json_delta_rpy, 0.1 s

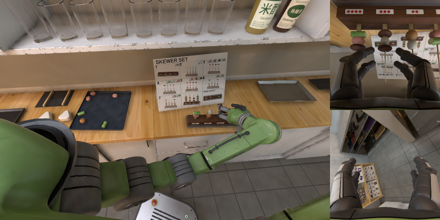R 215 -616 100, -44 -61 -66, -1 74 -67, 126, tips 18 -74 147, 18 74 147, -18 74 147, -18 -74 147. L 599 -129 134, 76 31 -58, -36 93 3, 47, tips 18 31 146, 18 -32 146, -18 -31 147, -18 31 146. Base. Head 19 52. Camera 104 22 666, 58 21 -79, 33 -94 0

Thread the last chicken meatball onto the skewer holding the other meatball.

{"left": {"position": {"x": -15.7, "y": 3.4, "z": 4.2}, "rotation": {"roll": -0.2, "pitch": 0.5, "yaw": 0.9}, "grip": 0.32, "thumb": {"thumb_x": 0.0, "thumb_y": -1.5, "thumb_z": -1.0}, "index": {"index_x": 0.0, "index_y": 1.3, "index_z": -1.0}, "middle": {"middle_x": 0.0, "middle_y": 1.8, "middle_z": -1.1}, "ring": {"ring_x": 0.0, "ring_y": -1.9, "ring_z": -1.0}}}
